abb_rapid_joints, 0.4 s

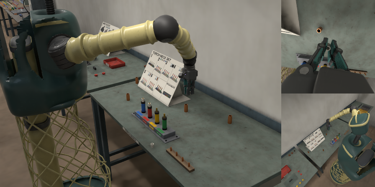R joints 111 38 46 100 103 57 -130, 761 -219 168, 1 0 -100, 4 -100 0, 12. Torso joints 821. Base. Camera -44 -1700 957, 29 86 -43, 94 -34 -5
MoveAbsJ [111.1,37.8,45.8,100.1,102.8,57.4,-130.4], vmax, fine, tool0;
g_MoveTo 11.9;
Set_torso [821.1];
Set_base [0.0,0.0,0.0];

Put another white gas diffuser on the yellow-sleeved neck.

MoveAbsJ [116.1,43.6,43.1,110.6,99.6,58.0,-126.1], vmax, fine, tool0;
g_MoveTo 7.4;
